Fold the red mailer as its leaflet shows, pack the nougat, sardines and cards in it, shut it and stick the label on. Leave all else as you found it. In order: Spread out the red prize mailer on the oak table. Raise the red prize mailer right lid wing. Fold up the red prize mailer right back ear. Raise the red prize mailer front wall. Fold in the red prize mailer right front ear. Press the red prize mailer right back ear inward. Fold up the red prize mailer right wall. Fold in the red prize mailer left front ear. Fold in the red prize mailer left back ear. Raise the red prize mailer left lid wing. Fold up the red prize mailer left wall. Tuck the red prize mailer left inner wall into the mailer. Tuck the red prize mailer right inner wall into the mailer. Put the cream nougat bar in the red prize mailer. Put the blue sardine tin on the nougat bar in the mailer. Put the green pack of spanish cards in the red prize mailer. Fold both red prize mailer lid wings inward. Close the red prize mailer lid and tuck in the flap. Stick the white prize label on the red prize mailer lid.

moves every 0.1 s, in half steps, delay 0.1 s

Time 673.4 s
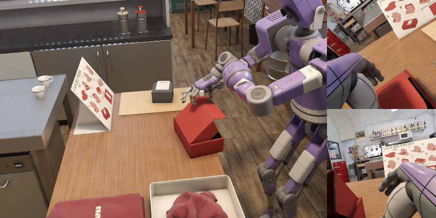C531 R523710613464559428410457510059t515509624i521584626m504584625r488585622e619671687 L534688581491600498597509523065t515493624i521413625m504414626r488413622e584655516

R471504494527470499500t500495500i500505500m500505500r500505500
R469504492528472497500
R470504490528472497500t500495500i500504500m500504500r500504500
R470504488527472499500t500496500i500504500m500504500r500504500
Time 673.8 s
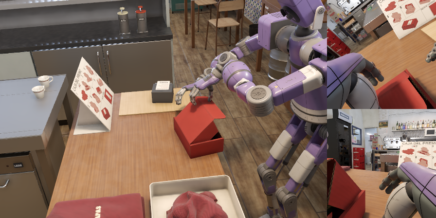C531 R517712612479574436411459482070t515504624i521589626m504589625r488590622e603660689 L534688581491600498597509523065t515493624i521413625m504414626r488413622e584655516

R469504485527470499500t500496500i500505500m500504500r500504500
R467500485529470500500t500496500i500504500m500504500r500504500e439478479 Lt500498500
R467500483529472500500t500496500i500504500m500504500r500504500e447490473
R468502479528472497500t501495500i500504499m500505500r500504500
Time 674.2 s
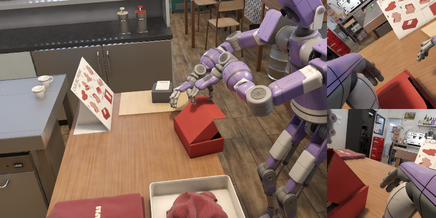C531 R511713609492585449417465455080t514499624i521595626m504594625r488595622e591656684 L534688581491600498597509523065t515493624i521413625m504414626r488413622e584656516

R465498478527472499500i500504500r500504500
R465502476527472499500t500496500i500504500m500504500r500504500
R464500473529470500500t500497500i499503500m500503500r500504500
R472504467527472499500t500496500i499503500m500504500r500504500
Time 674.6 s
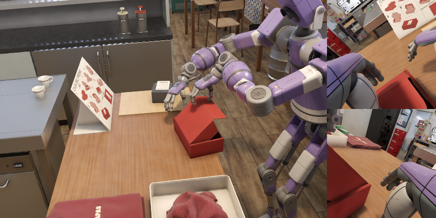C531 R505714606502594466429477434091t515494624i522600626m504600625r488600622e579657675 L534688581491600498597509523064t515493624i521413625m504414626r488413622e584655516

R481508457527474499500t500497499i500503499m500504500r500504500
R490514447525474499500t500496499i500503499m500505500r500504500 Lt500499501
R497520437525474499500i500504499r500503500
R503520445521480500500
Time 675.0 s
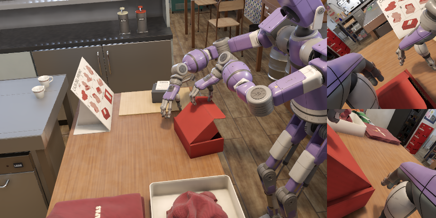C531 R501716597508599486444492418096t515489623i521601626m504605625r487606622e569657662 L534688581491600498597509523064t515493625i521413625m504414626r488413622e584655516

R502510469
hold
R499500502500500500500
hold
